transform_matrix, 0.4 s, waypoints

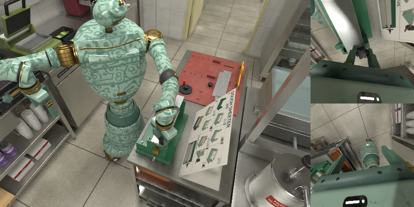R 358 -358 1140, 0 0 -100, -77 -64 0, 110. L 623 95 1057, 0 1 -100, 95 32 0, 32. Base. Camera 1009 -86 1780, -62 23 -75, 33 94 1
right matrix: 0.643 -0.766 0.002 0.358 -0.766 -0.643 -0.002 -0.358 0.003 0.000 -1.000 1.140; gripper: 0.110
left matrix: -0.319 0.948 -0.003 0.623 0.948 0.319 0.007 0.095 0.008 -0.001 -1.000 1.057; gripper: 0.032
base: 0.000 0.000 0.000

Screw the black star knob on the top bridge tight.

right matrix: 0.643 -0.766 0.001 0.359 -0.766 -0.643 -0.002 -0.358 0.003 0.000 -1.000 1.140
left matrix: -0.447 0.895 -0.006 0.625 0.895 0.447 -0.005 0.094 -0.002 -0.007 -1.000 1.055; gripper: 0.046
